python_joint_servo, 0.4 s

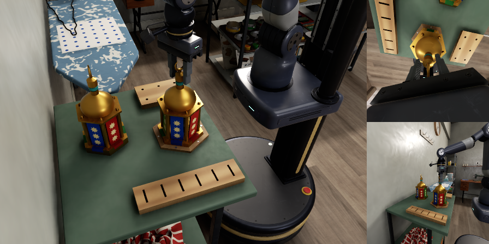R joints -16 19 88 1 73 168, 445 114 217, -1 1 -100, 46 -89 -1, 39. Torso joints 480. Base. Camera 671 752 683, -25 -68 -68, -94 34 0
arm.servo_j([-0.280, 0.332, 1.538, 0.010, 1.277, 2.940])
arm.gripper.move(0.039)
torso.move(0.480)
base.move(0.000, 0.000, 0.000)

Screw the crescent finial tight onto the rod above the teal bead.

arm.servo_j([-0.277, 0.332, 1.541, 0.015, 1.273, 2.734])
arm.gripper.move(0.042)
